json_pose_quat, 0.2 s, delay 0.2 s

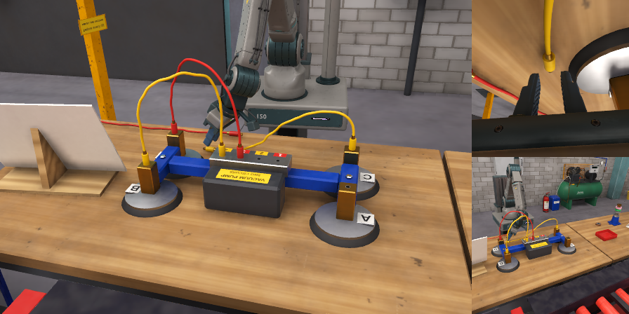R 457 -170 46, -20 -48 -85, 93 -38 0, 25. Base. Camera 1528 135 606, -85 -19 -49, -19 98 -4
{"arm": {"position": [0.457, -0.170, 0.046], "rotation": [0.149, 0.799, 0.537, -0.226], "gripper": 0.025}, "base": [0.000, 0.000, 0.000]}

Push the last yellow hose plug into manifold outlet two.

{"arm": {"position": [0.458, -0.169, 0.022], "rotation": [0.147, 0.805, 0.529, -0.227]}}
